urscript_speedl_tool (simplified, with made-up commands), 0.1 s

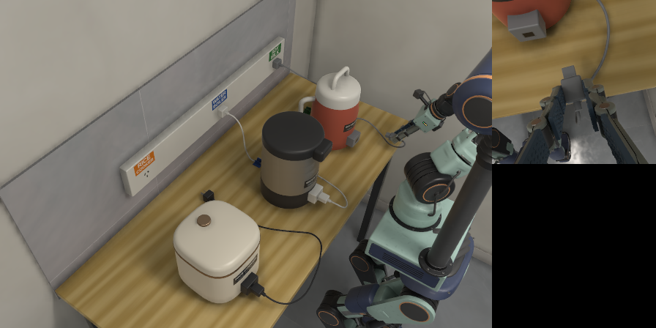R 552 1184 1261, -42 86 29, 54 -2 84, 26. Base. Camera 1273, 0 73 69, 100 -1 0

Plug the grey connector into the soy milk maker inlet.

speedl(in_tool([0.030, -0.144, 0.070, -0.14, 0.02, 0.19]), a=5)
rq_move(255)
set_base([0.000, 0.000, 0.00])
